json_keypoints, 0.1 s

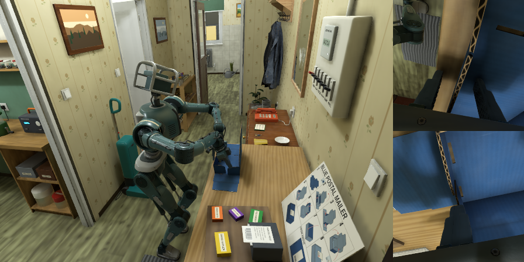R 485 -120 71, 42 0 -91, -1 100 0, 0. L 393 26 19, 0 -35 -94, 100 1 -1, 48. Base. Camera 587 -1223 856, -23 87 -44, 97 22 -7
{"right": {"points": [434.6, -120.5, 180.2, 485.3, -130.0, 71.4, 485.0, -110.0, 71.4]}, "left": {"points": [393.8, 67.7, 131.7, 427.3, 26.2, 18.9, 359.1, 25.7, 19.5]}, "base": [0.0, 0.0, 0.000]}

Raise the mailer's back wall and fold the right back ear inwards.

{"right": {"points": [436.3, -121.0, 175.8, 486.0, -130.9, 66.5, 485.8, -110.4, 66.5]}, "left": {"points": [394.4, 78.9, 162.5, 427.8, 36.6, 49.9, 359.6, 36.1, 50.6]}}
